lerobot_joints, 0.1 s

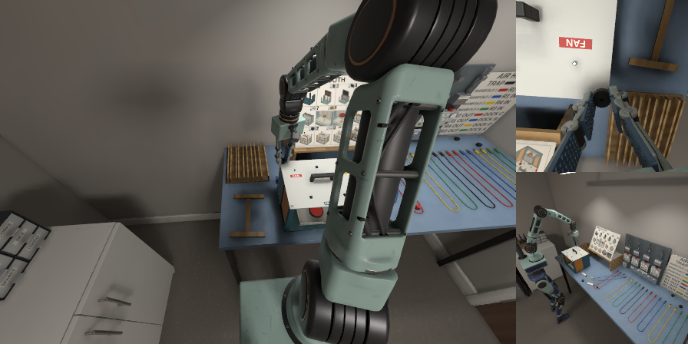R joints 16 27 18 102 -10 53 167, 515 -10 213, 0 0 -100, -33 94 0, 23. Torso joints 435. Base. Head -5 49. Camera -2 129 728, 66 -5 -75, -8 -100 0
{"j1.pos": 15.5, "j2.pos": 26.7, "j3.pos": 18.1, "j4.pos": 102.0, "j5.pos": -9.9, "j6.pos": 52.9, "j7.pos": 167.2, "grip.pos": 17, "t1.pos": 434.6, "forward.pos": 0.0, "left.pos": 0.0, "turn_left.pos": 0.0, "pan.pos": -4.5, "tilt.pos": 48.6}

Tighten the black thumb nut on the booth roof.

{"j1.pos": 15.4, "j2.pos": 26.7, "j3.pos": 17.9, "j4.pos": 102.0, "j5.pos": -9.9, "j6.pos": 52.8, "j7.pos": 168.0, "grip.pos": 10, "t1.pos": 434.5, "forward.pos": -0.1, "left.pos": -0.1, "turn_left.pos": 0.0, "pan.pos": -4.4, "tilt.pos": 48.5}
